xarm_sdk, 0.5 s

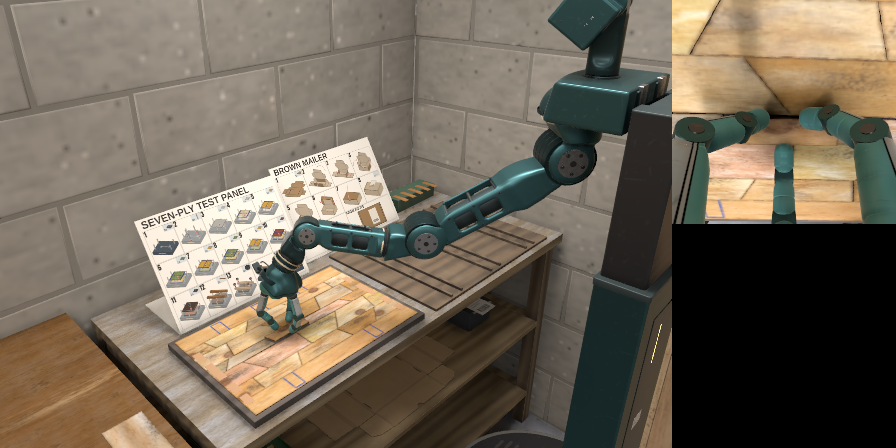R 502 454 43, -2 0 -100, -50 -87 1, 32, tips 0 -23 152, 21 12 152, -22 13 153. Base. Camera -427 1156 867, 65 -62 -44, -70 -71 -3
arm.set_servo_cartesian([502.0, 454.2, 42.9, 179.3, 0.9, -29.9])
arm.set_gripper_position(184)
arm.move_thumb(0.0, -23.4, 151.6)
arm.move_index(21.1, 12.2, 152.0)
arm.move_middle(-21.7, 12.6, 152.7)
base.move(0.0, 0.0, 0.0)

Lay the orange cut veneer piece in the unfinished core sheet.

arm.set_servo_cartesian([502.0, 454.1, 39.3, 179.3, 0.9, -29.9])
arm.set_gripper_position(213)
arm.move_thumb(0.0, -28.4, 151.6)
arm.move_index(24.1, 14.2, 152.0)
arm.move_middle(-23.7, 13.6, 151.7)
